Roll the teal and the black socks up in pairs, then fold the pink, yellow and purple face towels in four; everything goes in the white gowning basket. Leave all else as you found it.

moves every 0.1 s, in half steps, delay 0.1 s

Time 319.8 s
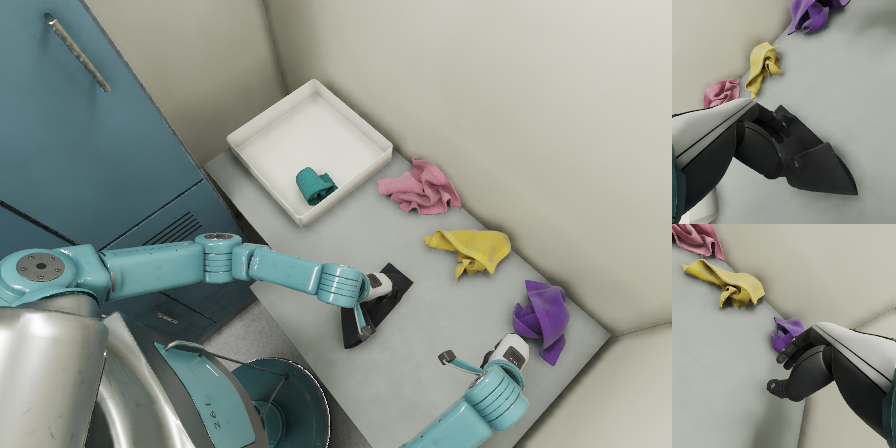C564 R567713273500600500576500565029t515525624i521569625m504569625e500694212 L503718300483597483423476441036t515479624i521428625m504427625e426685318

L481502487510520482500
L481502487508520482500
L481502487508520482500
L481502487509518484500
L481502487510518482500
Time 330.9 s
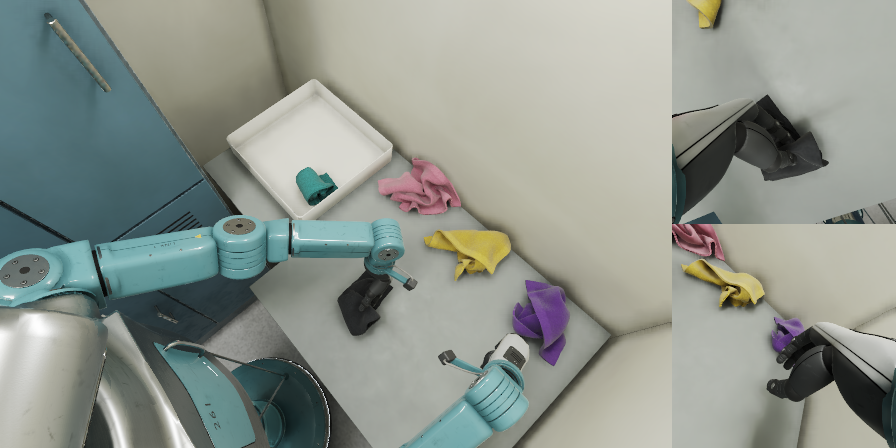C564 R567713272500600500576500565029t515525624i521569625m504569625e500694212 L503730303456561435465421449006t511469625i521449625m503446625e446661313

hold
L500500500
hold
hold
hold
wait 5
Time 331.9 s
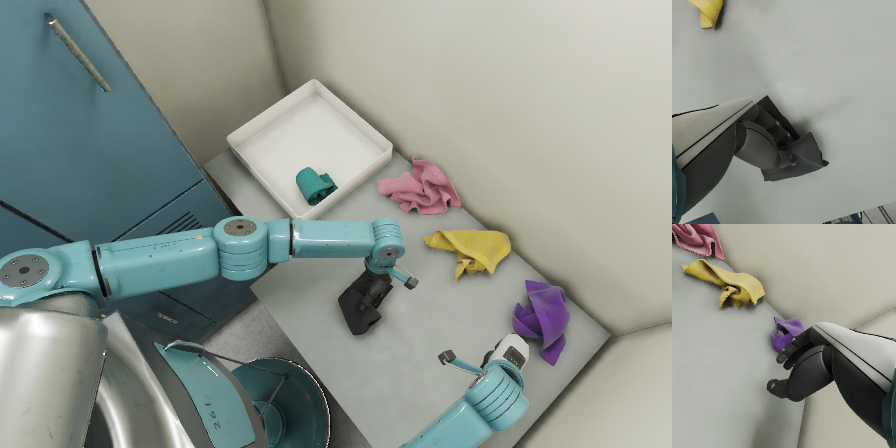C564 R567713273500600500576500565029t515525624i521569625m504569625e500694212 L503730303456562434466421449006t511469625i521449625m503446625e446661313

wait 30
L497500503500498500500
L495502507500496500500
L492504509500490500500
L489502510499488502500e478510536
L490502509499490502500e480504531
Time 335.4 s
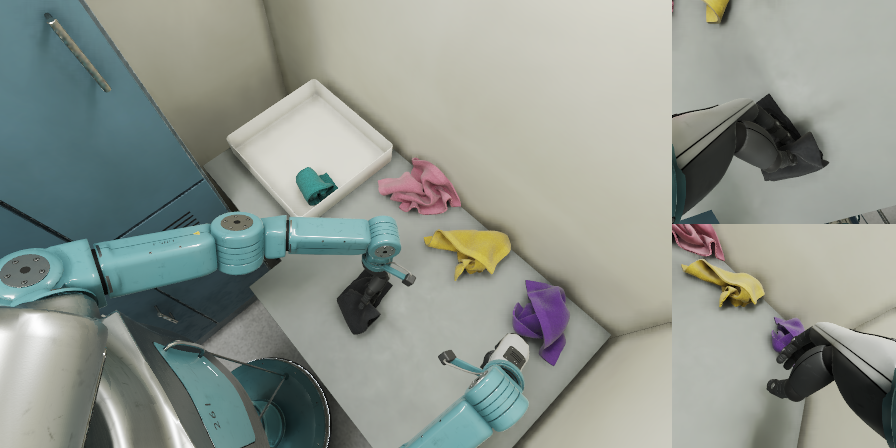C564 R567713272500600500576500565029t515525624i521569625m504569625e500694212 L502730304460562433468421447006t511469625i521450625m503445625e444663316

L492502508500492500500e486500522
Le493500512
hold
hold
hold
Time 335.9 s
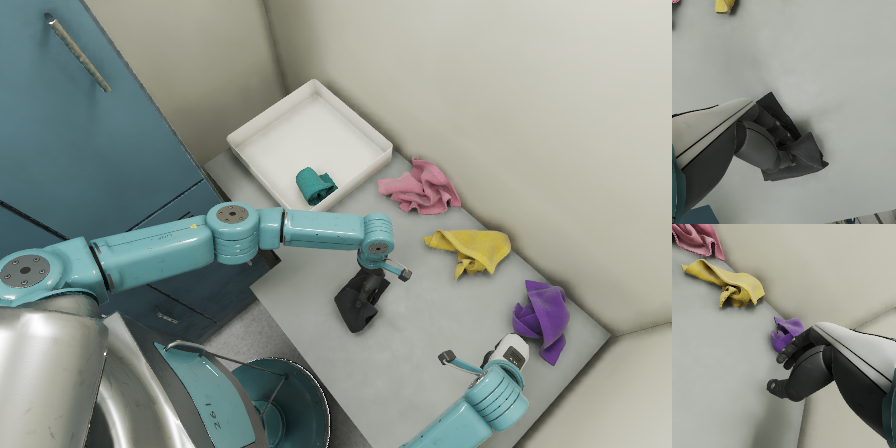C564 R567713273500600500576500565029t515525624i521569625m504569625e501694212 L501731305462562431471421446006t510469625i521450625m503445625e441663321

hold
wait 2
L498500505506500496500
L495500511514498493500t507471489i499515493m501507496
L496498514517498490500t505489496i500498499m501495499
L500498511517500490500t505506499i502484500m501488499
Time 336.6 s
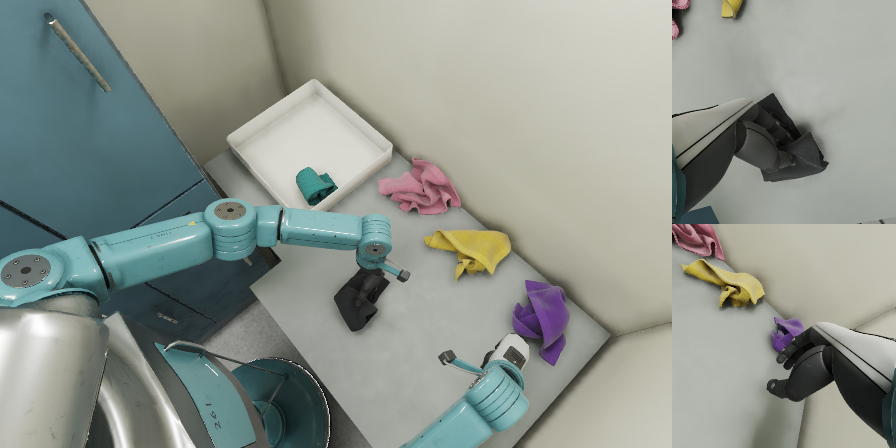C564 R567713272500600500576500565029t515525624i521569625m504569625e501694212 L501731307465566434469425442006t510469625i519449625m503445625e438664325

L505498509517500490500t506511500i504481500m500487500
L505496509517500490500t505513500i503482499m500486500
L504496511517500490500t502508500i501490499m500491500
L504496511517500492500t500502500i500497500m500497500
L507496510518500493500t499499500
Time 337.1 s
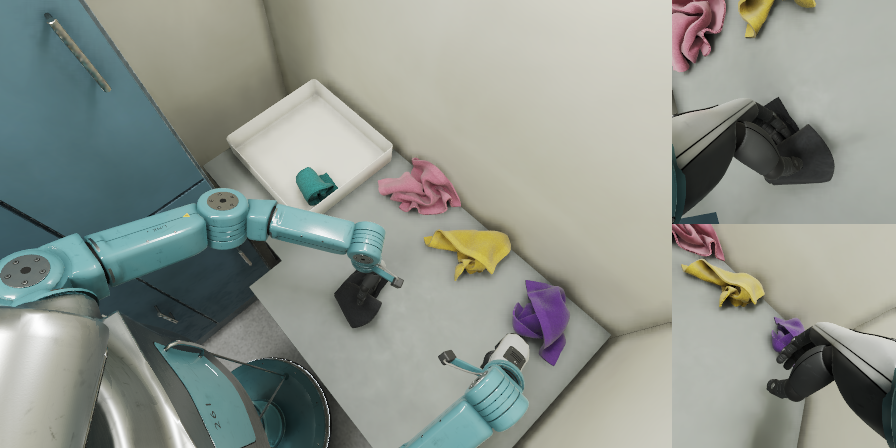C564 R567713273500600500576500565029t515525624i521569625m504569625e501694212 L502730310471579446462439431038t516480624i522427625m504427625e434664330

L505496509519500491500
L505496509517500490500i500501500
L505496509515500491500
L502498505511500494500
hold
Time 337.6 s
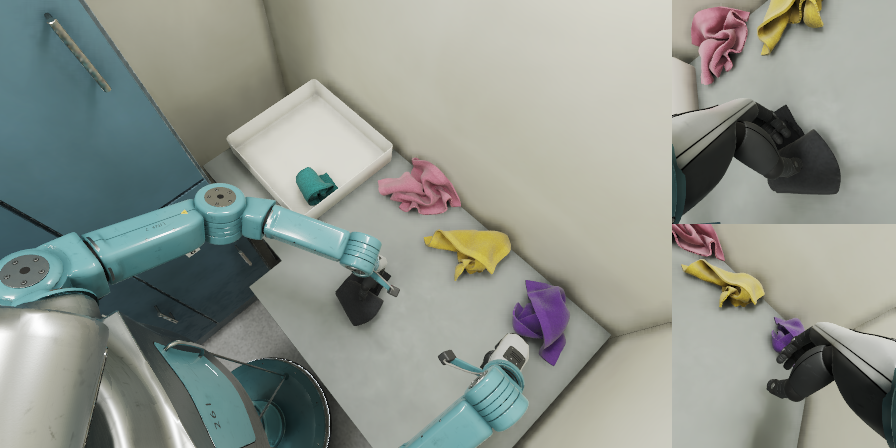C564 R567713273500600500576500565029t515525624i521569625m504569625e501694212 L504730313478589459458454422036t515479624i521427625m504428625e433664332

hold
hold
hold
L502496501
L503492503
L504484506
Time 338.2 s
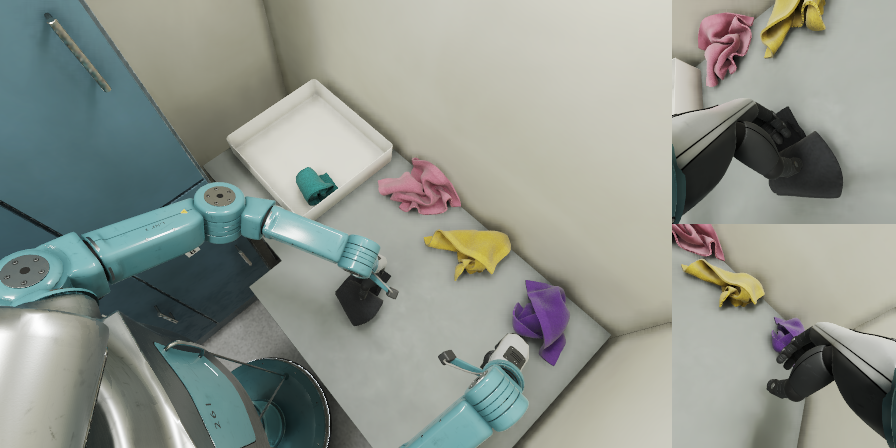C564 R567713273500600500576500565029t515525624i521569625m504569625e501694212 L504729313479590461458456421036t515479624i521427625m504428625e433663332

L503478508503500499500
L502474505505500498500
L502470501
L501468498503500499500
L499468497503500497500e500480511
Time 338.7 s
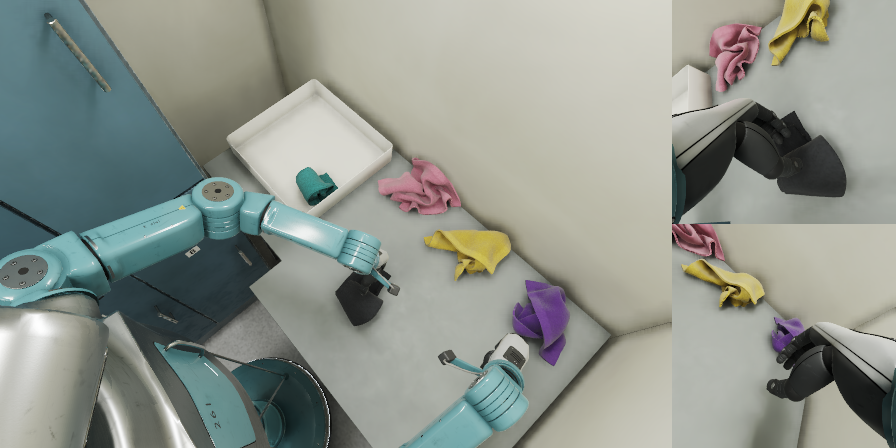C564 R567713273500600500576500565029t515525624i521569625m504569625e501694212 L504724315480591463457458420036t515479624i521427625m504428625e433661334

L498472499505500498500
L498476499
L499480497503500499500
L499486497
hold
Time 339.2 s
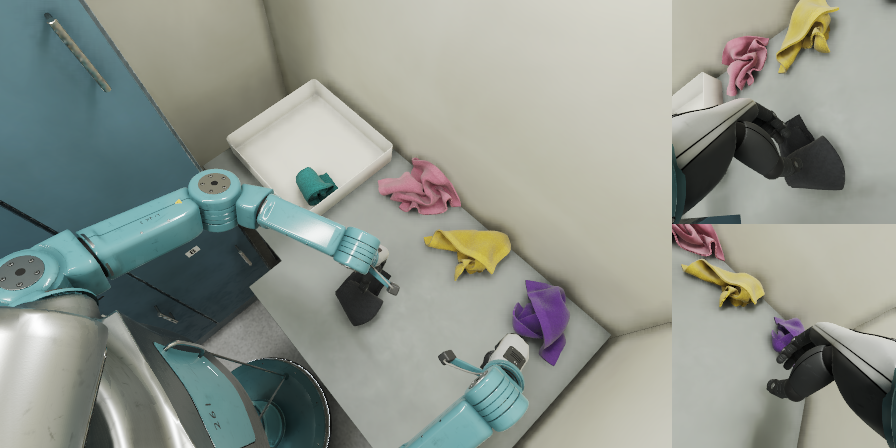C564 R567713272500600500576500565029t515525624i521569625m504569625e500694212 L504717314482592466457462418036t515479624i521427625m504428625e433657336

L500498500
hold
hold
hold
Le497524492
Le494550480
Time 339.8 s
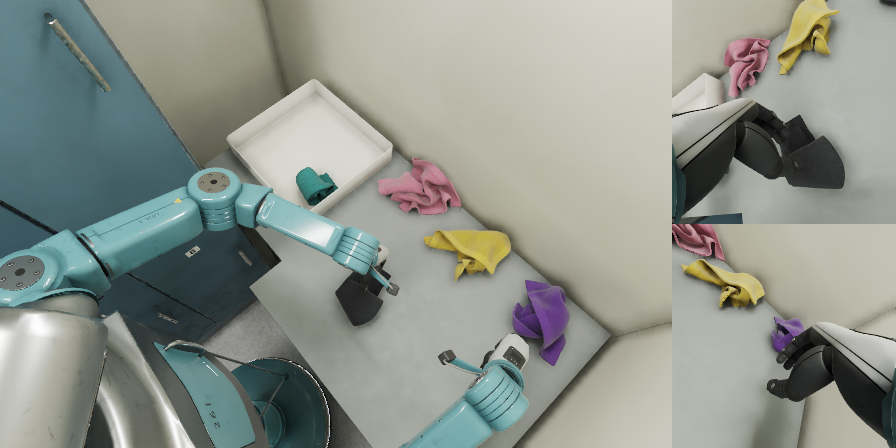C564 R567713273500600500576500565029t515525624i521569625m504569625e500694212 L504715314482593467456462418036t515479624i521427625m504428625e433657336

Le491560470
Le494558464
Le495554461
Le497550457
Le499546452
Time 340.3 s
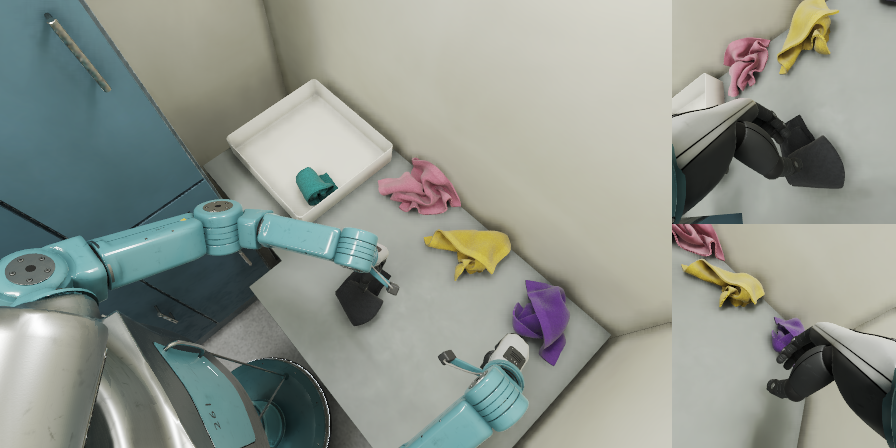C564 R567713273500600500576500565029t515525624i521569625m504569625e500694212 L504716314482592466457462418036t515479624i521427625m504428625e431671328

L501500498e503542449
Le504538447
Le504532445
hold
L500502500
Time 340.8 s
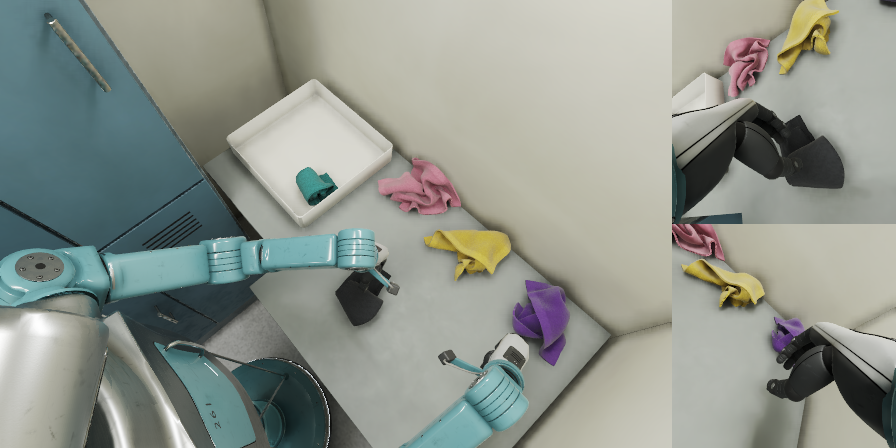C564 R567713273500600500576500565029t515525624i521569625m504569625e500694212 L504716314482592466457461419036t515479624i521427625m504428625e431681315

hold
hold
hold
L499498497503502497500
L496500494504506495500
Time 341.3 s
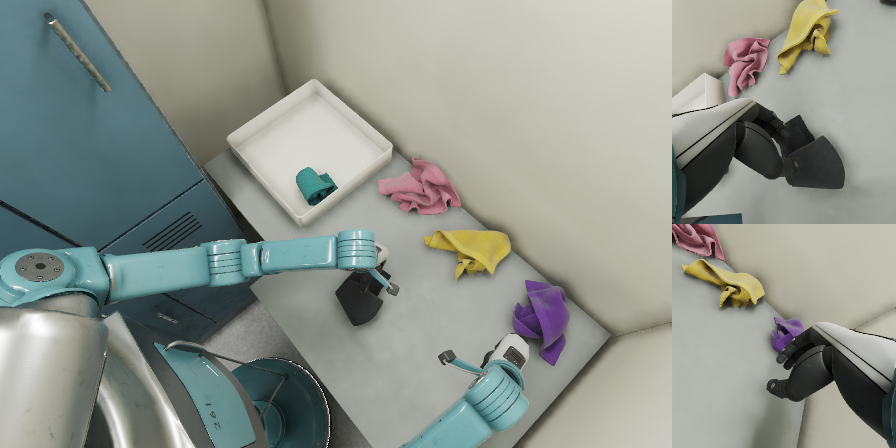C564 R567713272500600500576500565029t515525624i521569625m504569625e500694212 L504716314482593467456462418036t515479624i521427625m504428625e431682314

L491502490508510492500e481510513
L489502486513512490500e476508524
L486504483515514487500e472508529
L484504482515516485500e469508530
L485504480517516486500e470506528
